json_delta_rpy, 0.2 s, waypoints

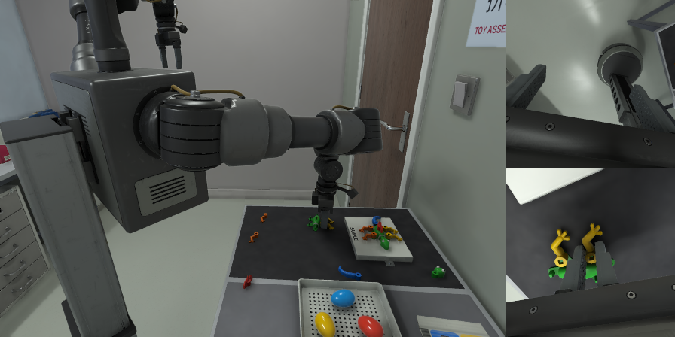R 574 -170 19, 0 0 -100, -82 -58 0, 14. L 409 470 531, 0 0 -100, 0 -100 0, 110. Base. Camera -149 -655 590, 60 70 -39, 75 -66 -4

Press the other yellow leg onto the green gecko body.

{"right": {"position": {"x": 0.3, "y": 0.4, "z": -8.3}, "rotation": {"roll": 0.1, "pitch": -0.2, "yaw": -0.2}, "grip": 0.00}, "left": {"position": {"x": 0.3, "y": 0.0, "z": -0.1}}}
